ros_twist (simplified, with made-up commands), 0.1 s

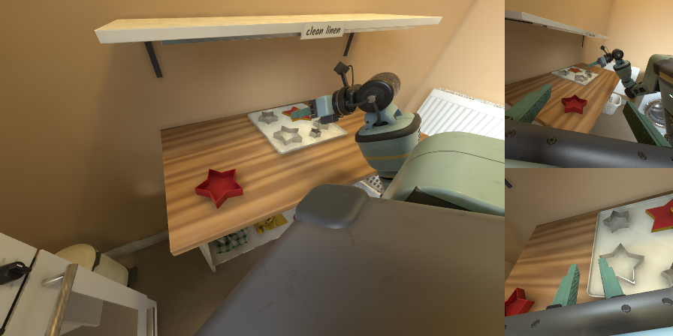R 438 -523 141, 85 2 -53, -10 -98 -20, 30. L 425 81 245, 4 -100 -7, -100 -4 -7, 110. Camera 191 -59 393, 50 -51 -70, -72 -70 0

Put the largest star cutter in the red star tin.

right_twist: {linear: {x: 0.044, y: -0.043, z: -0.076}, angular: {x: -0.04, y: 0.64, z: -0.33}}
right_gripper: {position: 0.030}
left_twist: {linear: {x: 0.000, y: 0.000, z: 0.000}, angular: {x: 0.00, y: 0.00, z: 0.00}}
left_gripper: {position: 0.110}
